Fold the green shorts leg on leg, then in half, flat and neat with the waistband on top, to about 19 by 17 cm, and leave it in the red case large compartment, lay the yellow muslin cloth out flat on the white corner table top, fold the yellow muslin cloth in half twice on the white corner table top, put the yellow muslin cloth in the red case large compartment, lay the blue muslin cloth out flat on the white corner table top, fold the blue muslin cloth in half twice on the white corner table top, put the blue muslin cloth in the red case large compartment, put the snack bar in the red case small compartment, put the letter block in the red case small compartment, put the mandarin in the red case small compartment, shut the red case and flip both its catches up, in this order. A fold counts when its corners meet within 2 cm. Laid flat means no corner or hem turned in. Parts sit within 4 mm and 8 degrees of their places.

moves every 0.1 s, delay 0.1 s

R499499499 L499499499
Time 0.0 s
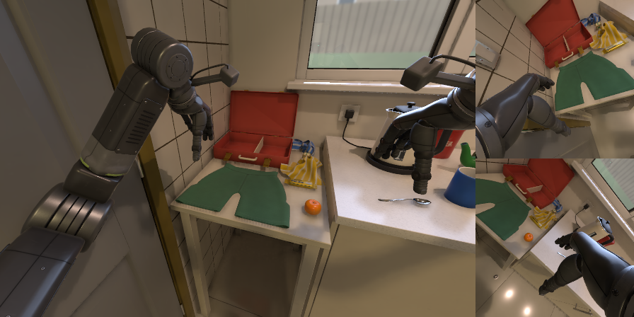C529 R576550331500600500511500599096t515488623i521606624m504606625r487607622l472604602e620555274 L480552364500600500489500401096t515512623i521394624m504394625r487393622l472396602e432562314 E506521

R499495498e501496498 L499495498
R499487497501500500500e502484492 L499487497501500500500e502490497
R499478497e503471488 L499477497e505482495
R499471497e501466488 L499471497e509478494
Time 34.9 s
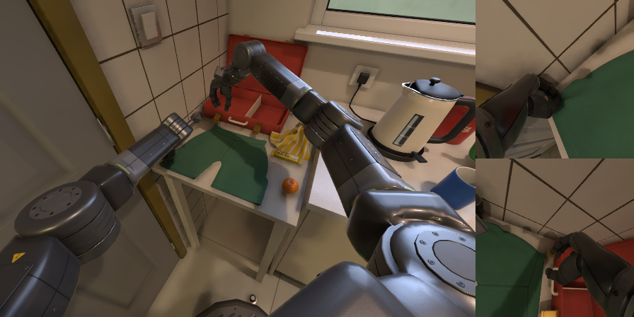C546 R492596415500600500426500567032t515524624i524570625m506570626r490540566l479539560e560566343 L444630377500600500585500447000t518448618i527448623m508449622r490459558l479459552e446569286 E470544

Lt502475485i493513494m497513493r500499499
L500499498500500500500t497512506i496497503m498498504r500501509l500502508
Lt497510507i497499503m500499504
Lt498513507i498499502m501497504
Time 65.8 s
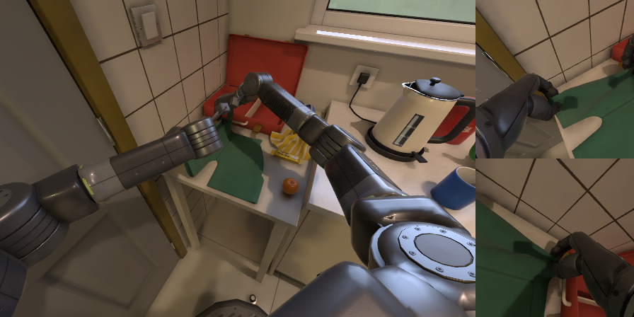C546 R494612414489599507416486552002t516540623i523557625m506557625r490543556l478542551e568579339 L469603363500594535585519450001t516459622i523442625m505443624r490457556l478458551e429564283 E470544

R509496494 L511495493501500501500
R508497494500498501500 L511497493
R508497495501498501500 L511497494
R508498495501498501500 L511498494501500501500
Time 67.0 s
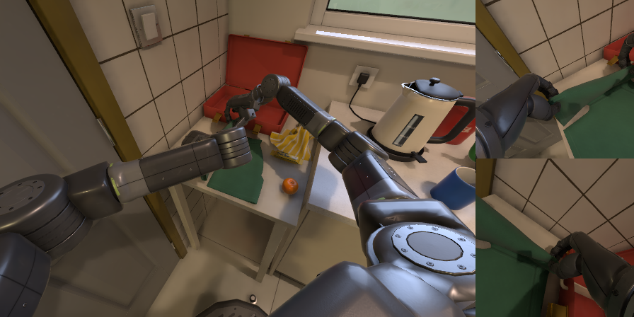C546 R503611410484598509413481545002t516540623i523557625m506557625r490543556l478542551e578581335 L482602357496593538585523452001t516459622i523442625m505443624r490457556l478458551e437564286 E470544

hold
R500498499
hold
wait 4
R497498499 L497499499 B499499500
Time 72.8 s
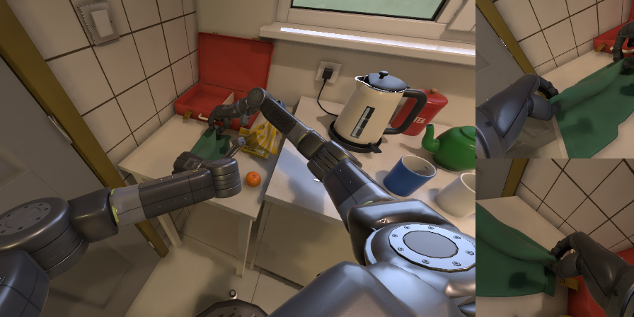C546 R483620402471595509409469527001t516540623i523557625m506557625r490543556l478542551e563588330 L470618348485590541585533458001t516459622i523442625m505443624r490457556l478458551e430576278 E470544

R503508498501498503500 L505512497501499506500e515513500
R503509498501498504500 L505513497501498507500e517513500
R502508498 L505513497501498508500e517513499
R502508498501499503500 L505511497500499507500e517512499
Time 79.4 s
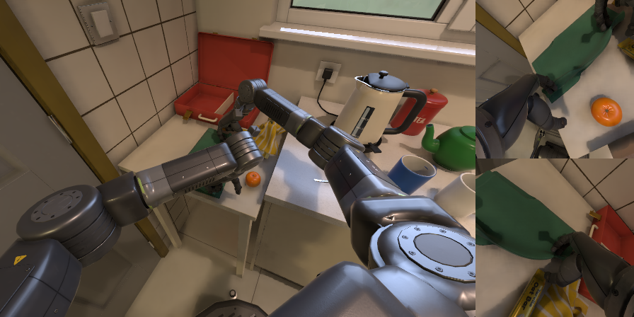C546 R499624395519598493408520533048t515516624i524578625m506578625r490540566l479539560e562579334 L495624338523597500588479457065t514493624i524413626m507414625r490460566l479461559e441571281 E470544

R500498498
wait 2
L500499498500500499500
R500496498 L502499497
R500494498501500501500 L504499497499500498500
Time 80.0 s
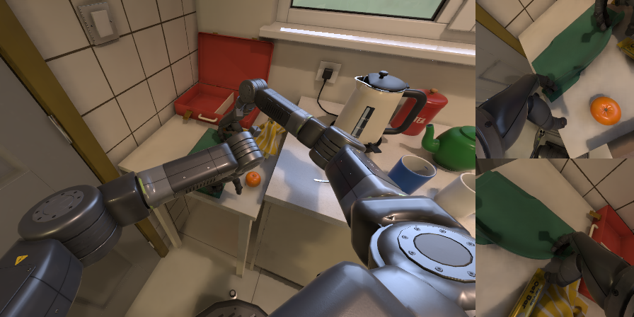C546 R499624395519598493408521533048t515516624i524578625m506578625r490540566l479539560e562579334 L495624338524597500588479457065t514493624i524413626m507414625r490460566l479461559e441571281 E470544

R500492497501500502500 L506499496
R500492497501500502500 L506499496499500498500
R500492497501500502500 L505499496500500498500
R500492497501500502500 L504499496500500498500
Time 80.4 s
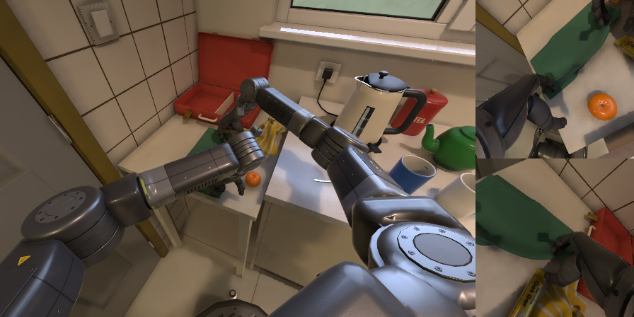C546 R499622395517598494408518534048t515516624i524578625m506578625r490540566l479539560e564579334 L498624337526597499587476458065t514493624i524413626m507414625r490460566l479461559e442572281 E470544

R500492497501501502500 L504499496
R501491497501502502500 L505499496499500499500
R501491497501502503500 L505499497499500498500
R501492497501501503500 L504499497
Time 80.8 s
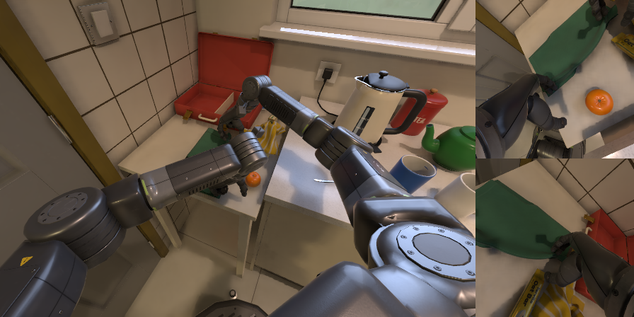C546 R499619394514599495408515535048t515516624i524578625m506578625r490540566l479539560e567579333 L500624336528596498587474458065t514493624i524413626m507414625r490460566l479461559e443572281 E470544

R500492497501501502500 L503498498
R499493497501501502500e506497500 L502498498500500499500
R499494498 L501498498
hold
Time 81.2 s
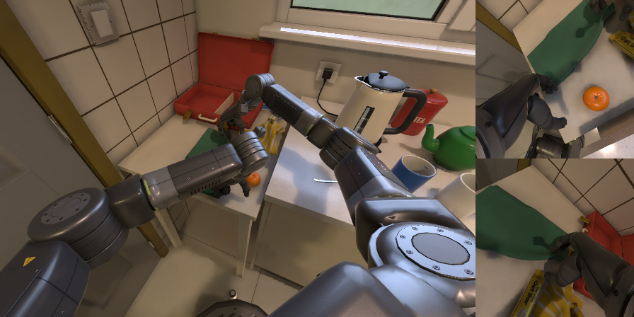C546 R499617393510599496408511537048t515516624i524578625m506578625r490540566l479539560e569578333 L501624336529596498586473458065t514493624i524413626m507414625r490460566l479461559e443573281 E470544

hold
hold
R500496498500501501500 L500492498501501501500t501496500i500502500m500503500e501487503
R500492498501502501500 L500486497501502503500t501494500i500508500m500505500e500478504
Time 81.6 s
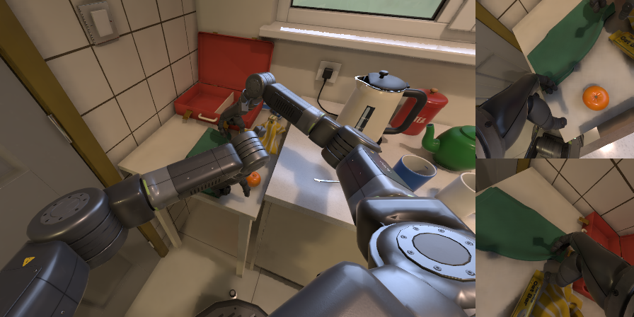C546 R499616393510599496408511537048t515516624i524578625m506578625r490540566l479539560e569578333 L501623335529596498586472458065t515493624i524413626m507414625r490460566l479461559e443571282 E470544

R500489498501503501500 L499480496502503505500t500494500i500510500m500505500e502476505
R499487497501504502500 L498479494502504505500t500495500i500505500m500505500
R498487498501506502500 L496480494502507505500t500496500i500503500m500505500
R498487499501508501500 L494483495502510504500t500501500m500501500
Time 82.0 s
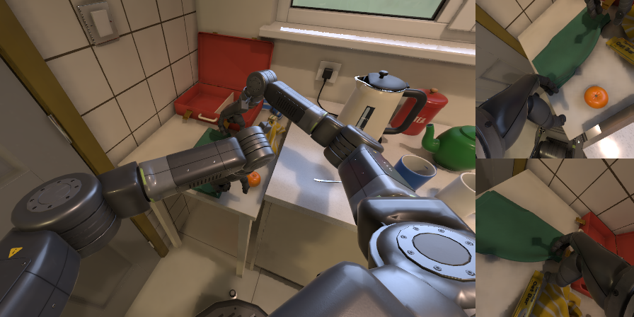C546 R499612393507600497409508542048t515516624i524578625m506578625r490540566l479539560e571577333 L501616334523597499586479453050t515486624i524422626m507420625r490460566l479461559e442563283 E470544

R497488499501508501500 L490485495502512504500t500496500i499504500m500502500r500500499
R497488499501508501500 L487486496501512503500t500499500i500501500r500500501
R497488500501508501500 L484487496501511504500t500497500i500501500m500502500r500500501
R497488500501508501500 L482488497501511504500t500499500i500499500
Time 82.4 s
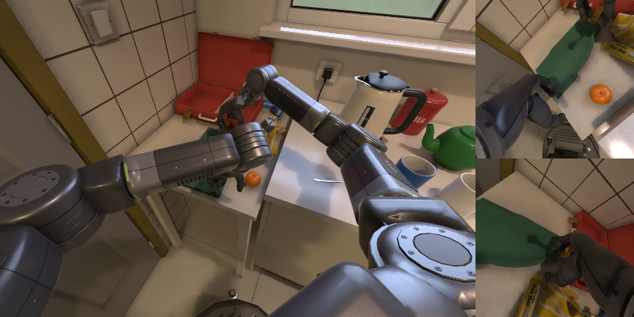C546 R497607393505600497415506553048t515516624i524578625m506578625r490540566l479539560e572576333 L495610333517599498577485438045t515484624i524424626m507423625r490460566l479461559e436559282 E470544

R497489500501508501500 L478489497502512504500i500499500
R496490500501508501500 L474489498502512503500
R495490501501508501500 L470490498501512503500e471489492
R495491501501508501500 L467491499501511504500e470488490
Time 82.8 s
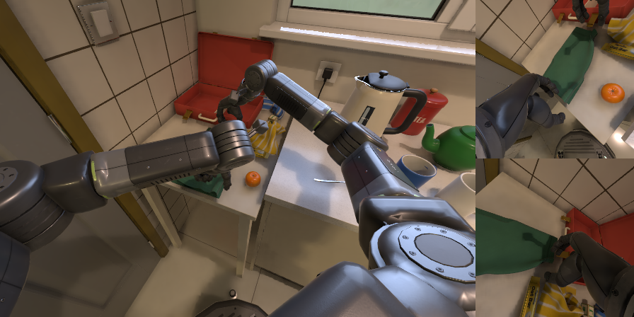C546 R496604394504600498421504561048t515516624i524578625m506578625r490540566l479539560e571575333 L487606332512599498568490427045t515483624i524424626m507423625r490460566l479461559e425556280 E470544

R495492501501508501500 L465492499501511504500
R495493501501508501500 L463493499502512504500
R495493502501508502500 L459494500502512503500
R495494503501508501500 L456495500501511503500
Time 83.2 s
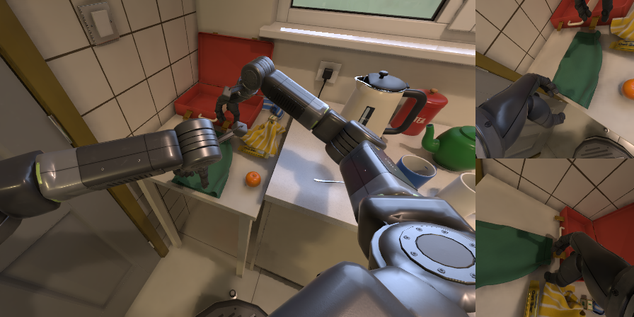C546 R495602395502600499428502570048t515516624i524578625m506578625r490540566l479539560e570575334 L473604333506600498555495417045t515483624i524423626m507423625r490460566l479461559e411553274 E470544

R494495503501508501500 L455496501501510503500
R494496503501507501500 L458497501502510503500
R496497502501506501500 L465498500501508503500
R497498501501504501500 L473499499501506502500
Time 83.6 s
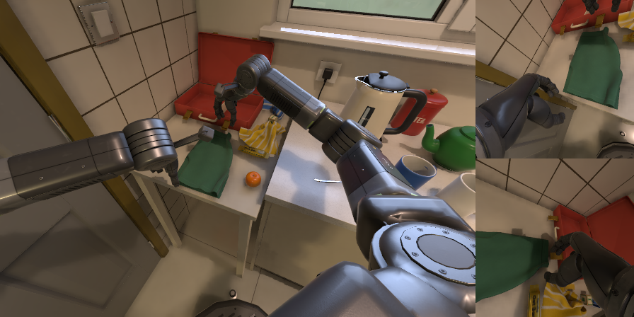C546 R492600397500600500436500577048t515516624i524578625m506578625r490540566l479539560e568575334 L455603334502600499543499410045t515483624i524423626m507423625r490460566l479461559e398552265 E470544

L485499499
R499499500500501500500
hold
R500498499
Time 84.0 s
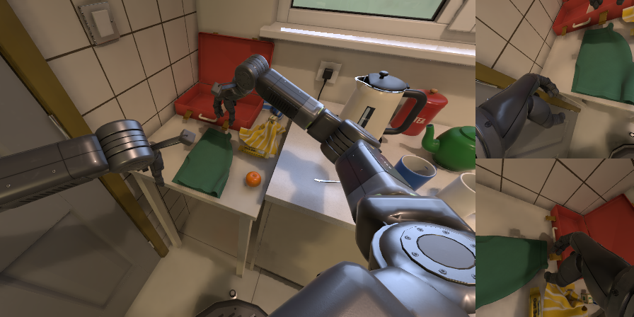C546 R491599399500600500438500579048t515516624i524578625m506578625r490540566l479539560e567574337 L450602335501600500540500408045t515483624i524423626m507423625r490460566l479461559e396551264 E470544

hold
L501499501t500506500i500494500m500494500
L505500505500498501500t500508500i500492500m500492500
L509503511500495501500
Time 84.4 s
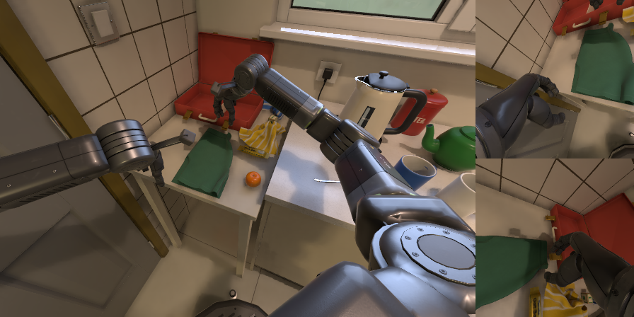C546 R492600398500600500439500579048t515516624i524578625m506578625r490540566l479539560e568575334 L450603334501600500539500408051t515486624i524420626m507420625r490460566l479461559e397552264 E470544

L513506516501493501500t500503500
L516508520501492500500
L517510521501492500500
L517511521501491500500
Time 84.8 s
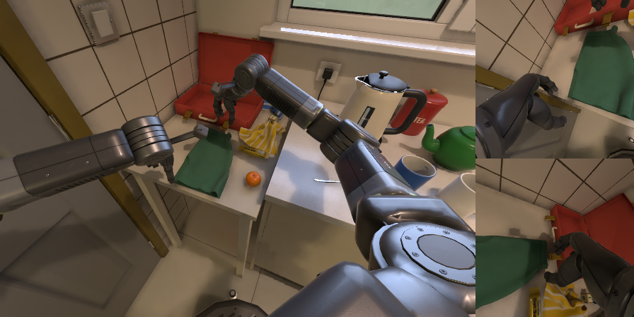C546 R492600398500600500439500579048t515516624i524578625m506578625r490540566l479539560e568575335 L457606343500600500549500413060t515491624i524416626m507416625r490460566l479461559e407555271 E470544

L516512520501490501500
L516513519501491501500
L516514519501492501500
L515516518501492500500
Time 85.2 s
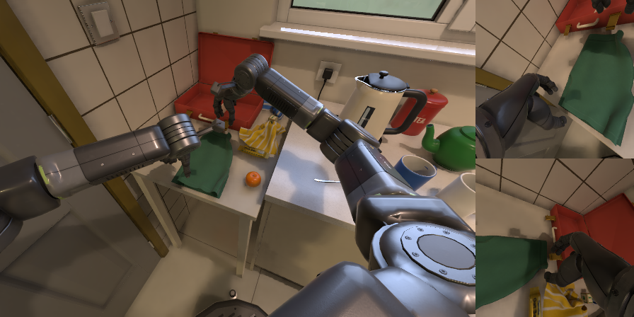C546 R492600398500600500439500579048t515516624i524578625m506578625r490540566l479539560e568575334 L463611350499600501559501419060t515491624i524416626m507416625r490460566l479461559e419559278 E470544

L514518518501493500500
L513519516501494501500e531518507
L512520514501495501500e530519505
L510518511501496500500
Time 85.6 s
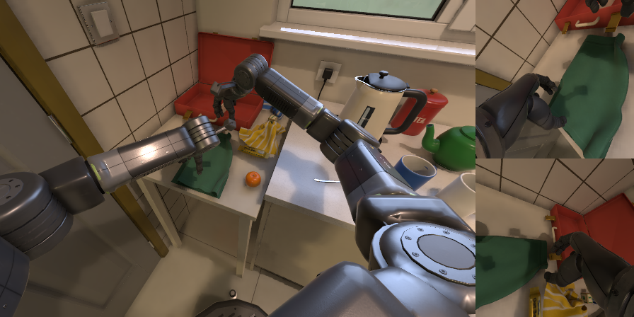C546 R492600397500600500439500579048t515516624i524578625m506578625r490540566l479539560e568575334 L468619358498600501566502425060t515491624i524416626m507416625r490460566l479461559e432565281 E470544

L507513508502497500500
L505509504501498500500
hold
hold
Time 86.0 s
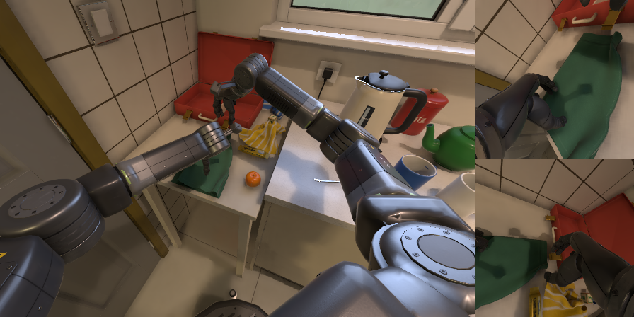C546 R492600397500600500439500579048t515516624i524578625m506578625r490540566l479539560e567575334 L471624361498600501569502428060t515491624i524416626m507416625r490460566l479461559e438568281 E470544

hold
L499499499
L499500499
L500502499
L500503499
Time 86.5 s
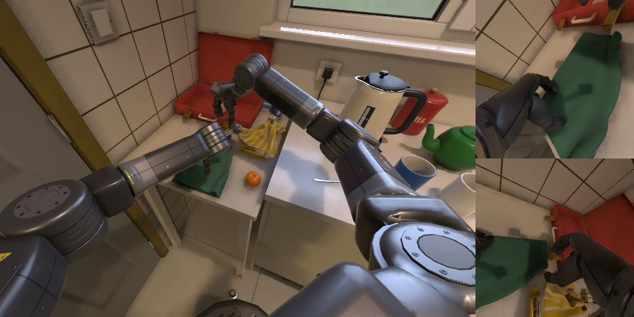C546 R492600397500600500439500579048t515516624i524578625m506578625r490540566l479539560e567575334 L471625361498600502569503428060t515491624i524416626m507416625r490460566l479461559e438568281 E470544

L500504499
L499503498
L499503498
L499503498
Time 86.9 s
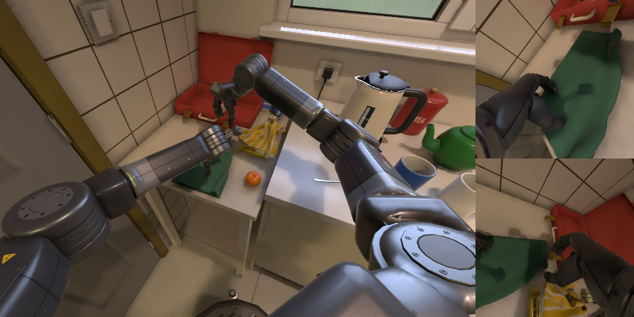C546 R492600397500600500439500579048t515516624i524578625m506578625r490540566l479539560e567575334 L471627361498600502569503428060t515491624i524416626m507416625r490460566l479461559e438569281 E470544

L499503499501499500500
L500503499
L500503499
L500503499e503509498
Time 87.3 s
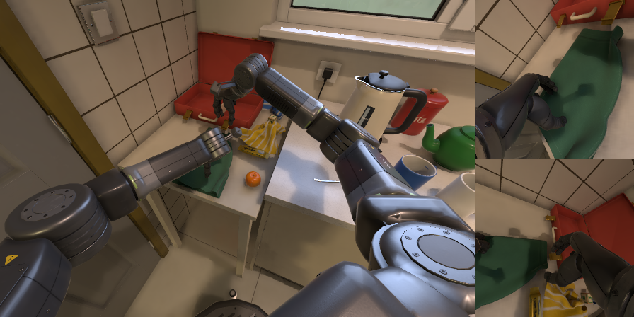C546 R492600397500600500439500579048t515516624i524578625m506578625r490540566l479539560e567575334 L471628361498600502570503428060t515491624i524416626m507416625r490460566l479461559e438570281 E470544

L500499498e502500500
hold
L499499499
hold
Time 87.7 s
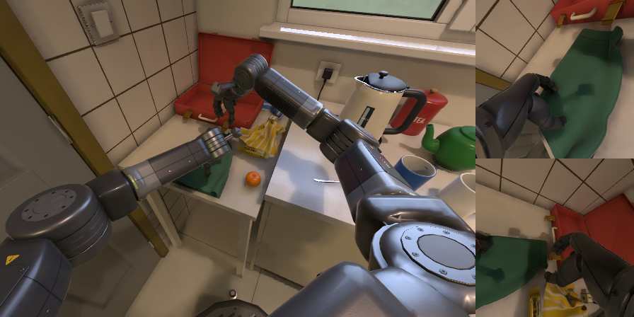C546 R492600398500600500439500579048t515516624i524578625m506578625r490540566l479539560e567575334 L471629362498600502570503428060t515491624i524415626m507415625r490460566l479461559e438570281 E470544

hold
hold
L499499498
L499499496
L498500494
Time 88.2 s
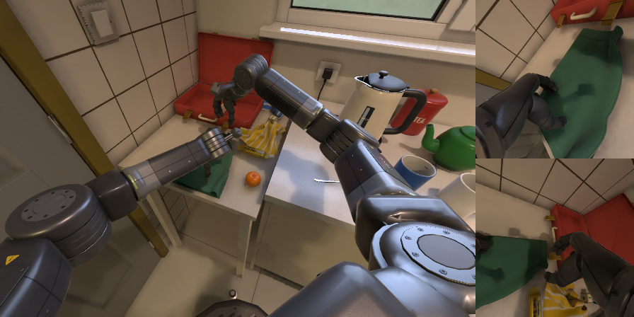C546 R492600398500600500439500579048t515516624i524578625m506578625r490540566l479539560e567575334 L471628361498600502570503428060t515491624i524415626m507415625r490460566l479461559e438570281 E470544

L497500493
L497500492
L497500492
L497501492
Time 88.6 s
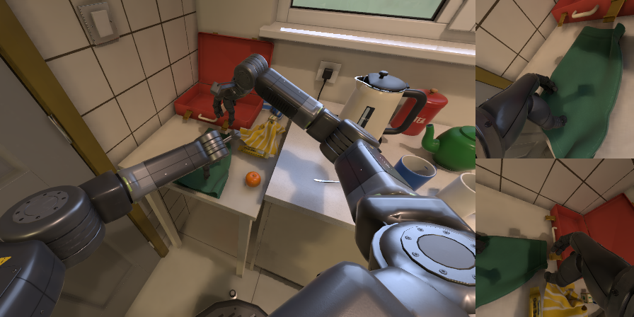C546 R492600397500600500439500579048t515516624i524578625m506578625r490540566l479539560e567575334 L470629359498600502570503428059t516490624i524415626m507415625r490460566l479461559e435570280 E470544

L497501493
L498500493
L498500495t498501501
Lt497501501
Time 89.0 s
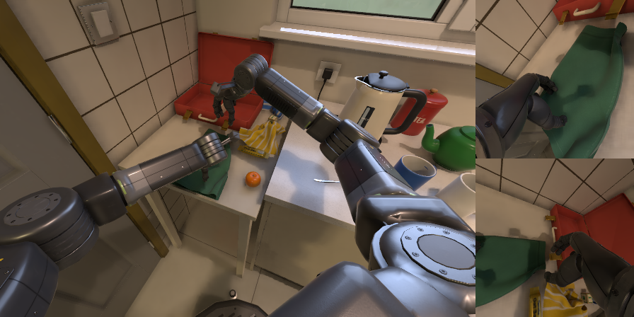C546 R492600397500600500439500579048t515516624i524578625m506578625r490540566l479539560e567575334 L469629357498600503570503428059t517490625i524415626m507415625r490460566l479461559e433571280 E470544

hold
Lt497502500
Lt498501499i500501500m500501500
L499501496t499495499i500504500m500504500r500500498l500499499
L498501494t499488499i499507500m500507499r500500497l501500497
L497500493t499490499m500507499r500500497l501499497
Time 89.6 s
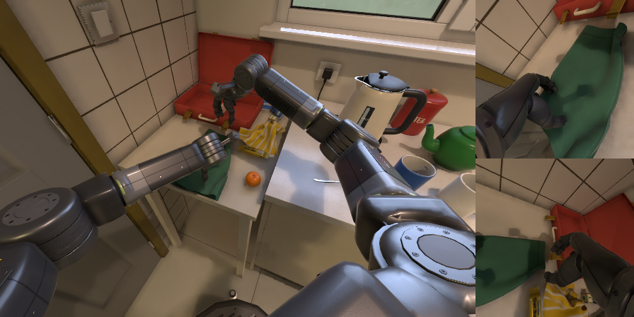C546 R492600398500600500439500579048t515516624i524578625m506578625r490540566l479539560e567575334 L469629356498600502570503428055t517488624i524418626m507418625r490460565l478461559e432571280 E470544

L496500493t499494499i500505499r500500497
L497501493t499498500i500504500m500504501r500500497l500500498
L497500493r500500497l500500498
L497500493i500502500r500499498l500499498
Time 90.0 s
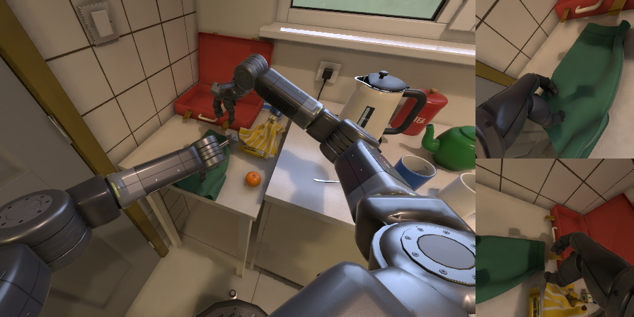C546 R492600398500600500439500579048t515516624i524578625m506578625r490540566l479539560e567575334 L468629354498600503570503428039t517479624i523424626m507425625r490460561l479460555e430571279 E470544

L497501493i500502500m500502500l500499500
L497501492i500502500m500502500r500499501l500500501
L497501492r500500502l500501502
L497501493i500502500m500502500r500500502
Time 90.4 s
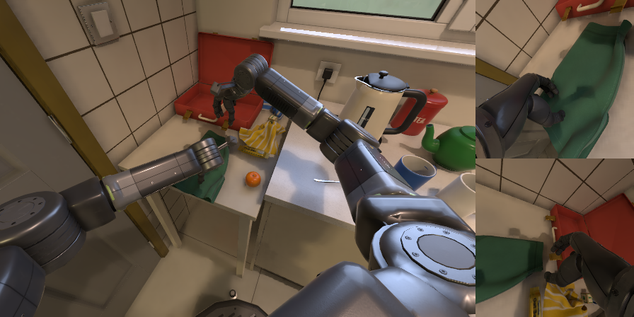C546 R492600397500600500439500579048t515516624i524578625m506578625r490540566l479539560e567575334 L467629352498600503570503428038t517479624i523426626m507426625r490459561l479460555e427571278 E470544

L497501493r500500502l501500502
L497500492
L497501492r500500501
L497501493r500501501
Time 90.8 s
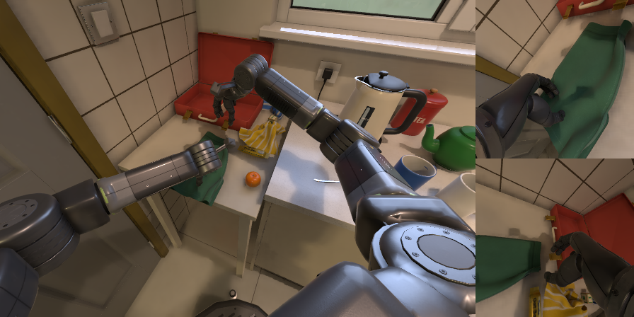C546 R492600398500600500439500579048t515516624i524578625m506578625r490540566l479539560e567575334 L466629350498600503570503428037t517479624i523427626m507427625r490459563l479460557e425572278 E470544

L498501493i500501500l500501501
L498501492
L497501492
hold
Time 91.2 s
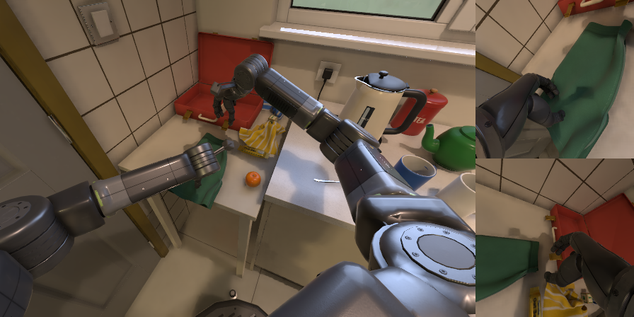C546 R492600398500600500439500579048t515516624i524578625m506578625r490540566l479539560e567575334 L465629347498600503570503428036t517479624i524427626m507428625r490460564l479461558e423572277 E470544

hold
Lr500500501
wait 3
R498502498499498499500t500501500i500499500m500499500 L499499497
R497507498498495498500 L499497497500501500500t498502500i500499500m500499500l500500501
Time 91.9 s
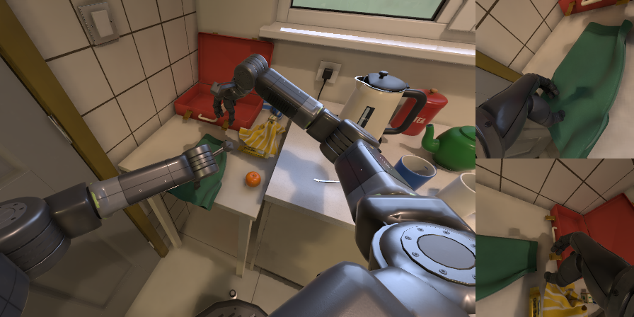C546 R492600398500600500438500579048t515516624i524578625m506578625r490540566l479539560e567575335 L465629347498600503570503428036t517479624i524427626m507428625r490460565l479461558e422572277 E470544

R496512499497492496500 L499494497t498504500i500497500m500496500r500500501
R495516499497490495500 L499491498500501500500t499504500i500496500m500495500l500500501
R495518498496489495500 L500488498499501500500
R495518498496489495500 L500488498
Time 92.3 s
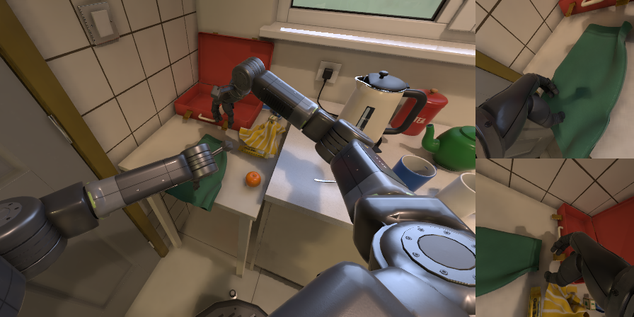C546 R490606397506600496430507571046t515517624i524577625m506578625r490540566l479539560e563575335 L465627346498600502569503428044t515482624i524424626m507423625r490460566l479461559e421571276 E470544

R495517498496488494500 L500488498500501500500
R495516498496487494500 L499488498500502500500
R496515498495487494500 L498487499
R496513498495488494500 L498487499
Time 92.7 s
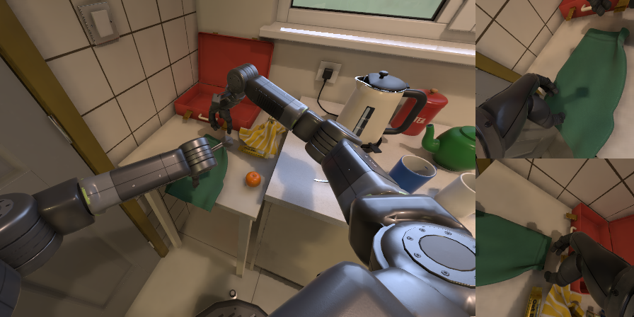C546 R489613397515599491420517557046t515517624i524577625m506578625r490540566l479539560e556576336 L465622346498600501567502426045t515483624i524423626m507423625r490460566l479461559e420568276 E470544

R497511498496489495500 L499487499500503500500
R498509498497491495500 L499487499500506499500
R500507498498494496500 L497486500499509499500
R500506498 L495486500499512500500
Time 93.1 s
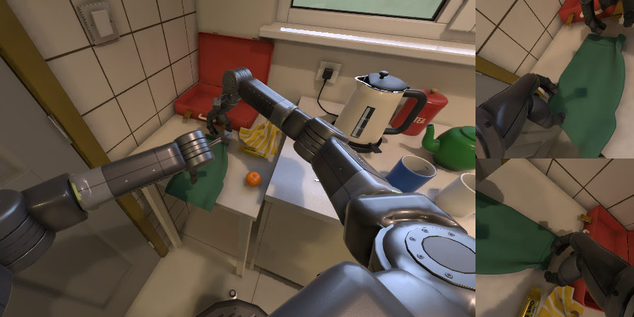C546 R489619396524596488414527543046t515517624i524577625m506578625r490540566l479539560e550575337 L464617346499600501562501421045t515483624i524423626m507422625r490460566l479461559e418566276 E470544

R500506498500499499500 L492487501500514500500e485490495
R500506498500499498500 L490487502500515500500e482489493
R501505498499499498500 L487486504500515500500
R501504498499499498500 L486486504500515499500
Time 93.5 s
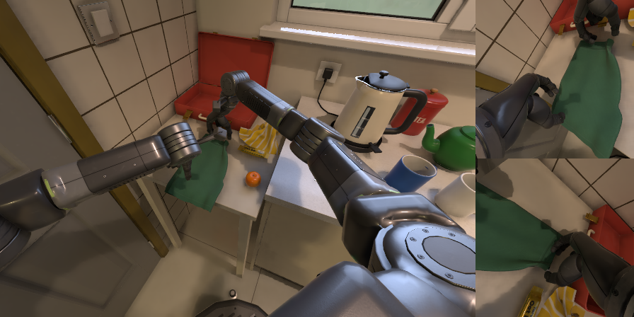C546 R489621396526596488414529542046t515517624i524577625m506578625r490540566l479539560e549575337 L461612347499600501547501412045t515483624i524423626m507422625r490460566l479461559e411562273 E470544

R501503498 L484486505500514499500
R501503497500499498500 L483486505500514499500
R502503498499499498500 L481485507500514500500
R503502498499499498500 L480485507500514500500
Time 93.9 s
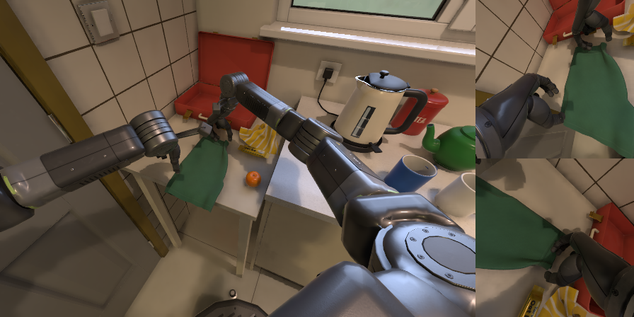C546 R489622397529595487414531540046t515517624i524577625m506578625r490540566l479539560e548574339 L454606351500600500529500404045t515483624i524423626m507422625r490460566l479461559e404558270 E470544

R503501498 L480486507500514500500
R503500497500499499500 L481488506500513499500
R503500498500499499500 L485489505500510499500
R502499498500499499500 L489491504500507500500
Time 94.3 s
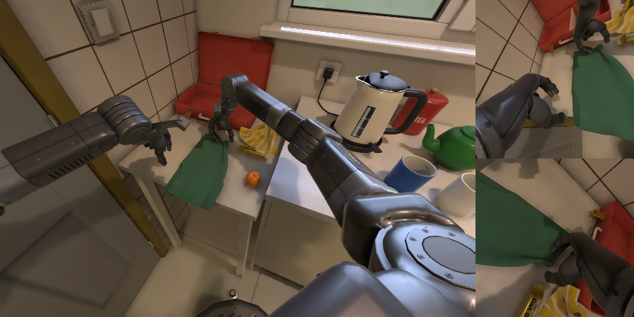C546 R490623397530594487414533538046t515517624i524577625m506578625r490540566l479539560e548574339 L447600355500600500510500401045t515483624i524423626m507422625r490460566l479461559e400556267 E470544

L494495501500504500500
hold
L499499498
hold
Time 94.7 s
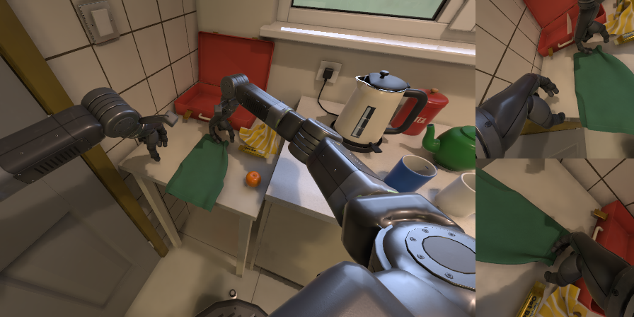C546 R491623397531594487414534538046t515517624i524577625m506578625r490540566l479539560e548574339 L444599355500600500505500400045t515483624i524423626m507422625r490460566l479461559e399556266 E470544

hold
R501498498
R503498497 L500499499
R505499496
R507500496
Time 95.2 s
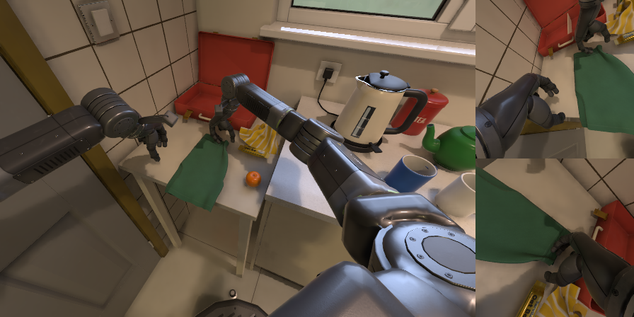C546 R492623396531594487414534538046t515517624i524577625m506578625r490540566l479539560e550575338 L445599356500600500505500400045t515483624i524423626m507422625r490460566l479461559e399556266 E470544

R508499496499500499500
R508499496
R507499495
R508499495
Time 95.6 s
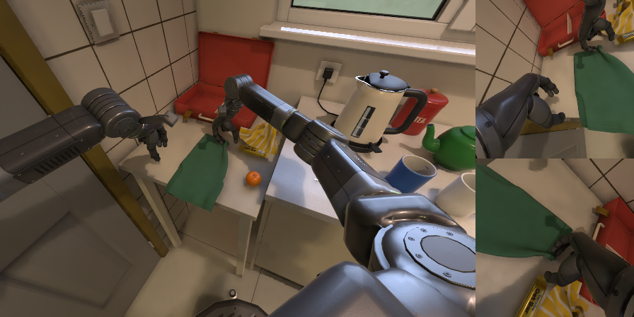C546 R495623395532594486414535537046t515517624i524577625m506578625r490540566l479539560e553575338 L444599356500600500505500400045t515483624i524423626m507422625r490460566l479461559e399556266 E470544

R508499495
R508498495
R509499495
R509498495
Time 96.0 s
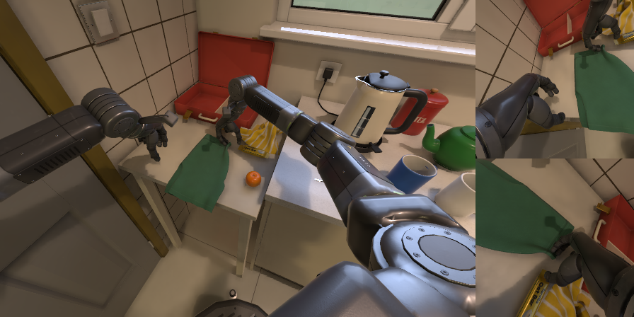C546 R498623394532594486414535538046t515517624i524577625m506578625r490540566l479539560e557576337 L444599356500600500505500400045t515483624i524423626m507422625r490460566l479461559e399556266 E470544

R509499495
R509498496
R508499496
R507499495
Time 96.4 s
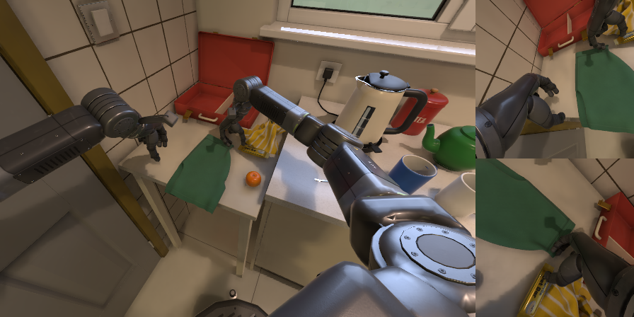C546 R502623393532594486414535537046t515517624i524577625m506578625r490540566l479539560e561577337 L444599356500600500505500400045t515483624i524423626m507422625r490460566l479461559e399556266 E470544

R507499495
R505497496500500501500
R504494497
R504492497501500502500
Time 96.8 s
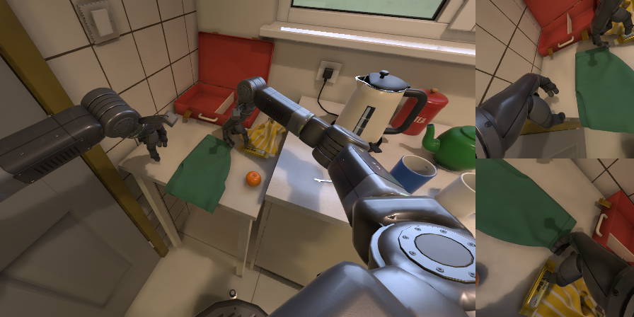C546 R504622392531594486414534537046t515517624i524577625m506578625r490540566l479539560e564577336 L444599356500600500505500400045t515483624i524423626m507422625r490460566l479461559e399556266 E470544

R503491496
R502491496501500501500
R501491497501500501500
R501492498
